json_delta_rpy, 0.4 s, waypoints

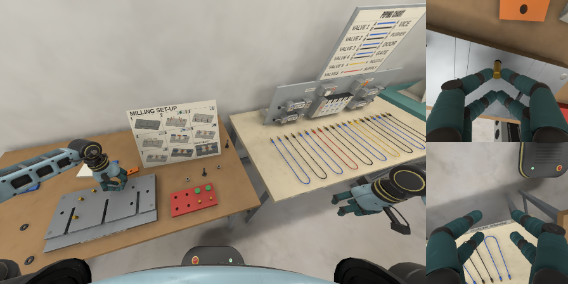R 269 -450 162, 0 0 -100, 0 100 0, 40, tips 19 -28 131, 19 28 131, -19 28 131, -19 -28 131. L 387 406 75, -12 -7 -99, 51 -86 0, 7, tips 19 11 130, 19 -12 130, -19 -6 129, -19 6 129. Base. Head 0 50. Camera 129 0 668, 65 0 -76, 0 -100 0

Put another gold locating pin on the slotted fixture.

{"right": {"position": {"x": -0.1, "y": 0.0, "z": 0.0}, "grip": 0.36, "thumb": {"thumb_x": 0.0, "thumb_y": -0.2, "thumb_z": 0.0}, "index": {"index_x": 0.0, "index_y": 0.5, "index_z": 0.1}, "middle": {"middle_x": 0.0, "middle_y": 0.4, "middle_z": 0.1}, "ring": {"ring_x": 0.0, "ring_y": -0.4, "ring_z": 0.1}}, "left": {"position": {"x": 1.0, "y": -1.4, "z": -1.0}, "rotation": {"roll": 0.0, "pitch": -0.1, "yaw": 0.0}, "grip": 0.00, "thumb": {"thumb_x": 0.0, "thumb_y": -7.6, "thumb_z": -2.9}, "index": {"index_x": 0.0, "index_y": 11.7, "index_z": -4.9}, "middle": {"middle_x": 0.0, "middle_y": 7.4, "middle_z": -2.9}, "ring": {"ring_x": 0.0, "ring_y": -7.2, "ring_z": -3.1}}}
